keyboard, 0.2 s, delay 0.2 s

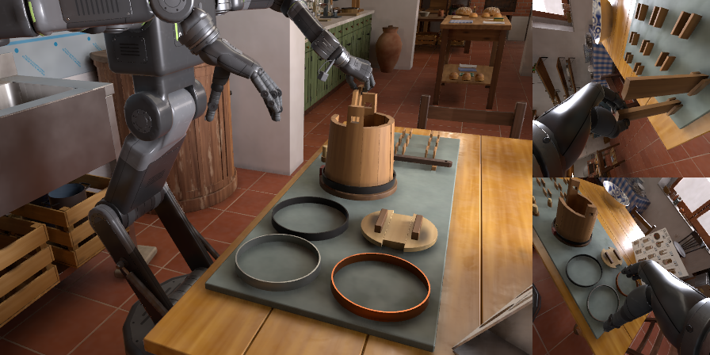R -49 221 781, 0 100 0, 100 0 9, 96, tips 15 -12 123, 21 106 124, 4 106 125, -13 107 122, -28 104 102. L 317 353 1513, 23 74 63, -91 -7 41, 9, tips 15 -34 124, 24 -58 126, 6 -58 125, -10 -41 63, -21 -39 57. Base. Camera 1315, -1 41 91, 100 2 0

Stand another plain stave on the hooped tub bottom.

L> a1 r19 x9 ring 0 0 -2 little -1 0 -1
